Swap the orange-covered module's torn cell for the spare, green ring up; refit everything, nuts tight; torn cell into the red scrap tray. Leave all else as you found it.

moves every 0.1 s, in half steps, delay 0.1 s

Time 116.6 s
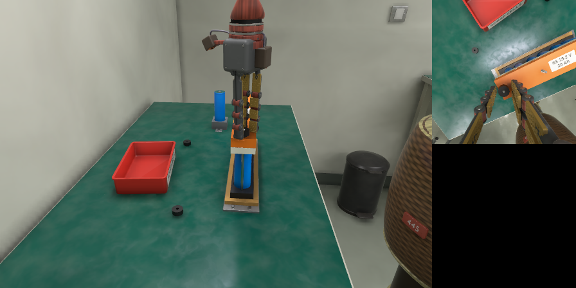C527 R513557396500600500575500566034e595423388

R504496498502612500500
R502496500502612500500
R502498500502610502500
R502498500500610502500
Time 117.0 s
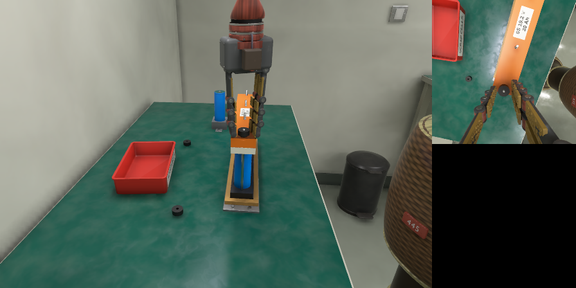C527 R513557396500600500599500488034e595423388

R502496500500612500500
R502496500500612500500
R502496500500610500500
R504496500500610500500
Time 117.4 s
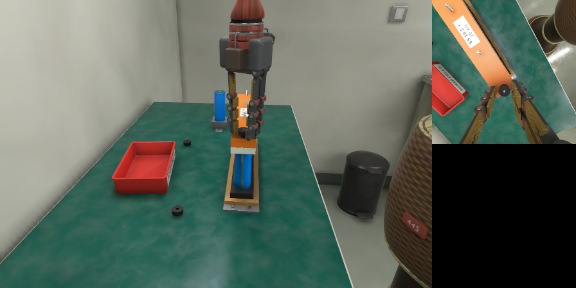C527 R513557396500600500558500418034e595423388

R502496500502610500500
R502498500502612500500
R502498498500612500500
R502496500500610502500
